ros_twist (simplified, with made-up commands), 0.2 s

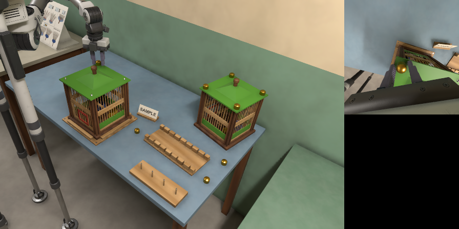R 484 -155 252, 1 0 -100, 50 -87 0, 33. Base. Camera -223 -1129 889, 63 46 -63, 63 -77 7

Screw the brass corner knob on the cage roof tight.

twist: {linear: {x: -0.002, y: -0.001, z: 0.000}, angular: {x: 0.02, y: 0.03, z: 0.00}}
gripper: {position: 0.014}
cmd_vel: {linear: {x: 0.000, y: 0.000}, angular: {z: 0.00}}
